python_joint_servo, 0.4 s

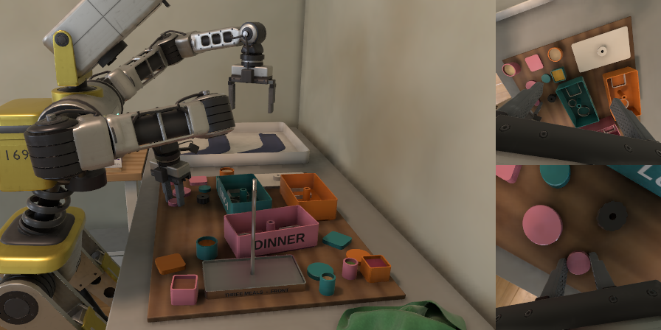R joints 96 -22 -107 97 -95 68 76, 228 177 806, 10 10 -99, 71 -71 0, 36. L joints 124 50 -107 89 -69 100 98, 460 280 1049, 0 0 -100, 87 -50 0, 110. Torso joints 336. Base. Camera 260 -951 1310, 15 93 -34, 99 -15 2
right.servo_j([1.670, -0.386, -1.873, 1.696, -1.660, 1.186, 1.322])
right.gripper.move(0.036)
left.servo_j([2.161, 0.868, -1.866, 1.545, -1.199, 1.745, 1.704])
left.gripper.move(0.110)
torso.move(0.336)
base.move(0.000, 0.000, 0.000)

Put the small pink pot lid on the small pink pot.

right.servo_j([1.735, -0.331, -1.783, 1.741, -1.596, 1.246, 1.316])
right.gripper.move(0.026)
